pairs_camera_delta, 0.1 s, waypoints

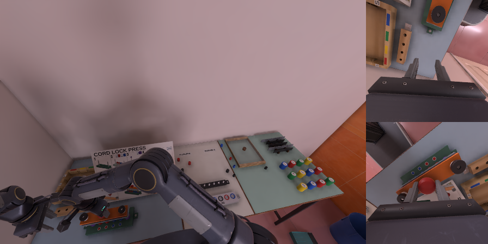R -358 401 584, 0 77 64, -95 -19 24, 40. L -536 408 533, -1 77 64, 41 58 -70, 40. Base. Camera 812, 0 -77 -64

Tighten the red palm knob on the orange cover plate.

R: rotation rx=+0.5 ry=+29.5 rz=+24.5 grip=-10 | L: position x=+0 y=+0 z=+0 rotation rx=+0.0 ry=+0.7 rz=+0.2 | base forward=+0 left=+0 turn_left=+0.0
